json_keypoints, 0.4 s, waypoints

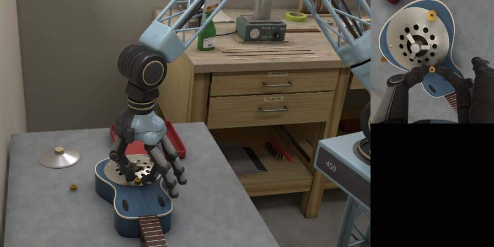R 608 -237 86, 1 0 -100, -71 70 0, 14, tips 0 -20 176, 30 101 174, 0 17 178, -30 100 173. Camera 1017 730 780, -42 -78 -46, -89 45 7
{"arm": {"points": [607.0, -237.9, 205.7, 620.0, -249.5, 85.8, 595.7, -225.4, 85.7], "thumb": [0.0, -20.1, 176.1], "index": [30.3, 100.7, 173.9], "middle": [0.0, 17.4, 177.5], "ring": [-30.3, 100.2, 173.4]}}

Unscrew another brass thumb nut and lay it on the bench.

{"arm": {"points": [608.8, -237.4, 208.1, 609.8, -256.6, 88.0, 608.4, -216.9, 88.2], "thumb": [0.0, -22.8, 176.1], "index": [30.3, 104.7, 171.9], "middle": [0.0, 20.3, 177.5], "ring": [-30.3, 104.2, 171.4]}}
